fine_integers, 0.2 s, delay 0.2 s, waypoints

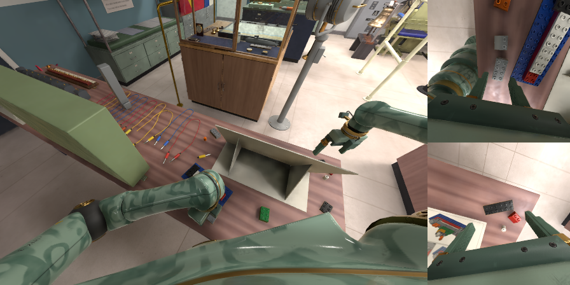R 351 -583 104, 0 0 -100, -15 -99 0, 110. L 243 -22 77, -1 1 -100, 66 -75 -1, 45. Base. Camera 124 -17 614, 60 -14 -79, -23 -97 0
35139,-58330,10434,-31279,2427,-17,10966,24347,-2247,7740,-29310,-11000,87,4451,0,0,0

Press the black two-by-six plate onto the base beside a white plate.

34927,-58503,7182,-31293,2425,-52,10966,24347,-2221,7736,-29309,-11000,87,4451,14,21,6
